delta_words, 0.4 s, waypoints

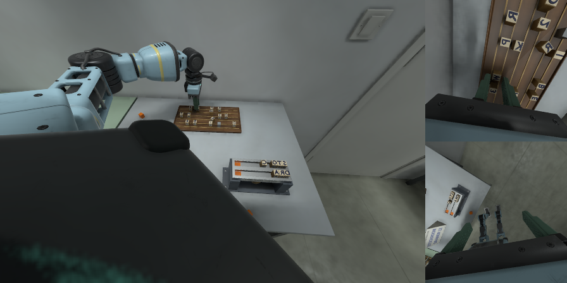R 315 85 -15, 0 100 0, 65 0 -76, 110. L -79 435 584, -1 100 0, -6 0 -100, 26. Base. Head 50 51. Camera 479, 0 78 63, 100 0 0

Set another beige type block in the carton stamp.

R right 0 L right 1 down 17 away 1 tipaway 0 B500500500 E499500
